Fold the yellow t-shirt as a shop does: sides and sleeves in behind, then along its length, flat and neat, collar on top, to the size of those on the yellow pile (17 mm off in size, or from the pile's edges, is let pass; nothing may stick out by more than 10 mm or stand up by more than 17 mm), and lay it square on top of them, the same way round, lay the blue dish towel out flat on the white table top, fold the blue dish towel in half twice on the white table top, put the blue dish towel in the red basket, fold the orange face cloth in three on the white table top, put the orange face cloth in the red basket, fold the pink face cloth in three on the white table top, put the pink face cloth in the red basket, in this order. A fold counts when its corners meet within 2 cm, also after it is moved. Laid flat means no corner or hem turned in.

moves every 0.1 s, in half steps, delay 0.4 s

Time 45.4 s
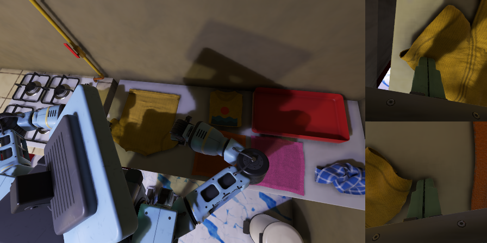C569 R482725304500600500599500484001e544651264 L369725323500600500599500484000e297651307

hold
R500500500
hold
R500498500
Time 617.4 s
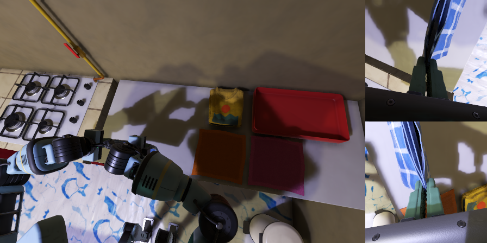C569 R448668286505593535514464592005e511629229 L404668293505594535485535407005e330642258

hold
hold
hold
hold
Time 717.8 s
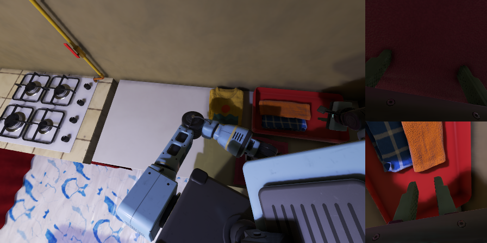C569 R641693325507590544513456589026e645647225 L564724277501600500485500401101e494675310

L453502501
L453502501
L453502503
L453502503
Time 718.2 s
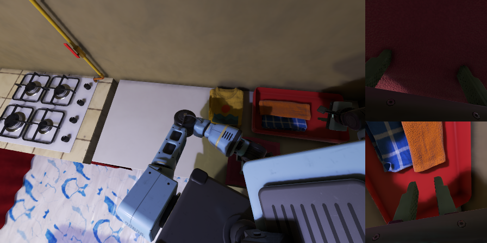C569 R641693325507590544513456589026e645647225 L552724277501600500485500401101e485676313

L453502501
L453502501
L453502501499500502500
L453502501
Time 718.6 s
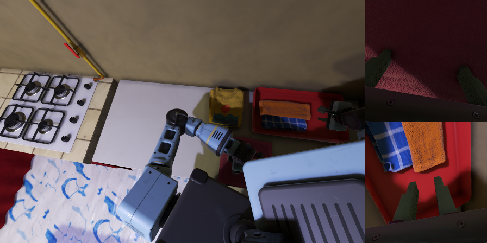C569 R641693325507590544513456589026e645647225 L544724277501600500485500401101e476676315

L453502501
L453502501
L453502501
L453502501
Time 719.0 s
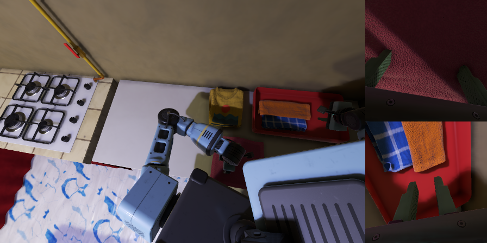C569 R641693325507590544513456589026e645647225 L534724278501600500485500401101e467676316

L453502501
L453502501
L458502501
L469502501
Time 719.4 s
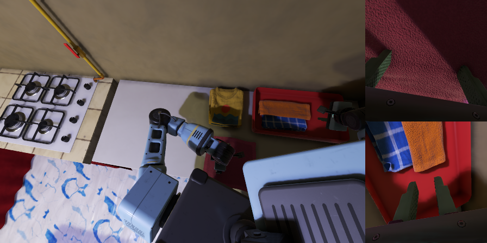C569 R641693325507590544513456589026e645647225 L523724278501600500485500401101e457676316

L482502501
L493502501
hold
hold
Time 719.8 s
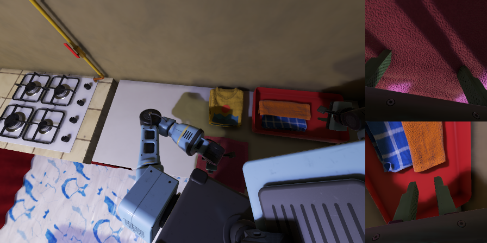C569 R641693325507590544513456589026e645647225 L514724278500600500485500401101e447674315

R488498488500500500534e507492490 L500490500499500502494
R473496472502500501500 L500474500
R461496456504500500500 L504460502503502499494
R451496447507502499500 L506452505505502498500
R446500445509506500500 L515454511512504499494
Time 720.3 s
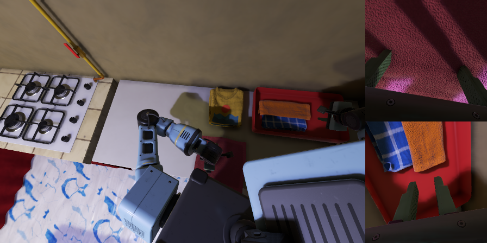C569 R641693325507590544513456589026e645647225 L512724278500600500485500401101e444674314

R443504446509508500500 L522460519517508497500
R444506449510510498500e514502469 L527466523521510496494e540464518
R444508449512510497500e510502474 L531468525524510495500e543448522
R443508450512512497500 L533470528527510494494e546444519
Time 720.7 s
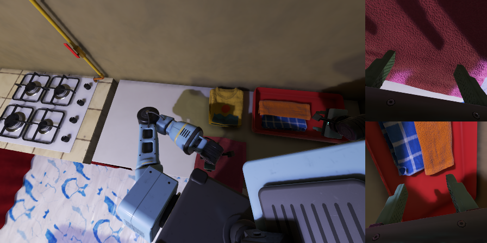C569 R633693317508588546514453587060e650646217 L513717279500600502484502401090e446670316

R444510449512512499500 L536474532529512493500e544448515
R443510450512512499500 L537478534530512492494e537460510
R445512451512514497500 L537480534529512489500e533462504
R448512455512514497500 L537484534529512489494e528460506
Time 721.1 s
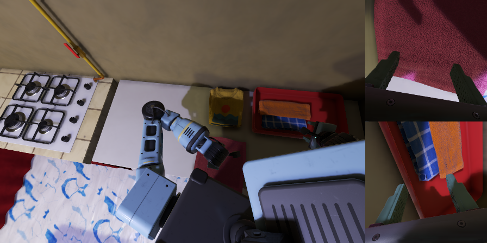C569 R621694305513584553519446582060e653647210 L518709283504599517478517404078e455663320

R450512455512512497500 L538488537531514490500e524472504
R454512457511512496500 L538494537532514488500e522484501
R455512460511512496500 L536496536530512487500e515494500
R455512460511512496500 L536496536528512486500
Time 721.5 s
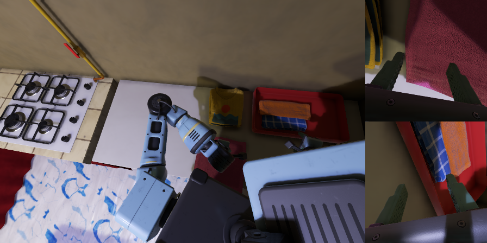C569 R611696296519579558524439575060e653651209 L525704289511593534472536411066e463653322

R456512461511512496500 L536496536527512488500
R466510469509510495500 L529496528524512491500
R477508479506506496500 L520496518516508494500
R490504489 L509498509508504497500
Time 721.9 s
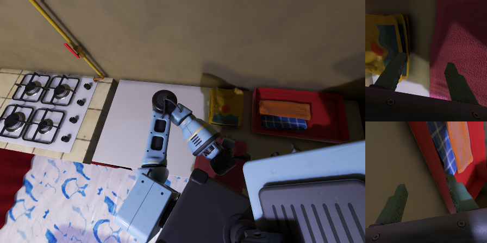C569 R599699285528572563529431566060e650656213 L534702298524580555468560426060e468649323

L503500503
R500500500
hold
hold
